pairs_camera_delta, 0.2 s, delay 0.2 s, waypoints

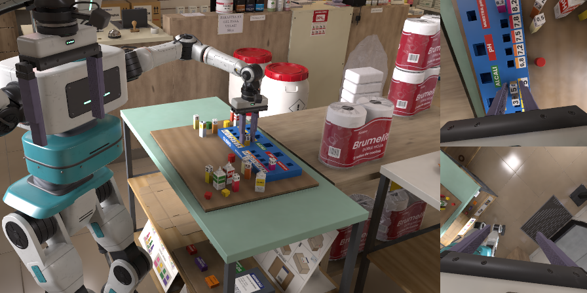R -269 -41 787, -3 89 45, -49 38 -78, 128. L 102 -28 1655, -4 89 45, -92 15 -36, 32. Base. Camera 788, 3 -89 -45

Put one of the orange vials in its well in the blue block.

R: position x=+0 y=+0 z=+0 | L: position x=+1 y=-21 z=-10 | base forward=-1 left=+0 turn_left=+0.0
